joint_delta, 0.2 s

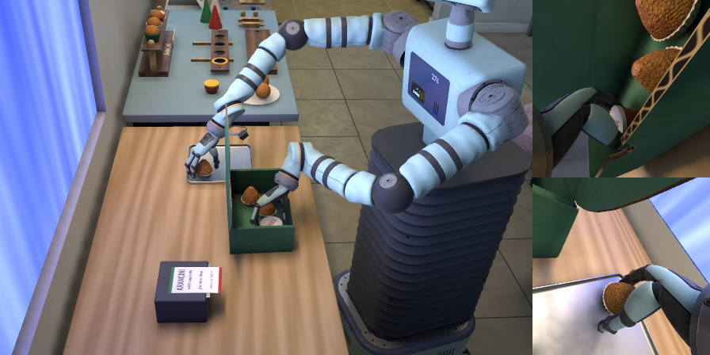R joints 89 43 -115 62 -94 19 -154, 663 -214 21, 0 0 -100, 95 30 0, 68, tips 12 -1 105, 18 79 106, 4 80 105. L joints 67 25 -72 83 57 -114 97, 559 99 33, 2 50 -86, -100 4 0, 46, tips 13 -7 105, 18 -65 106, 3 -65 105. Torso joints 238. Base. Camera 922 1094 989, -26 -76 -60, -95 30 4

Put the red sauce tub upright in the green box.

R500499499500499500502501t500500500i500500500m500500500 L497497496493491512497485t500493500i499505500m500502500 B500500500
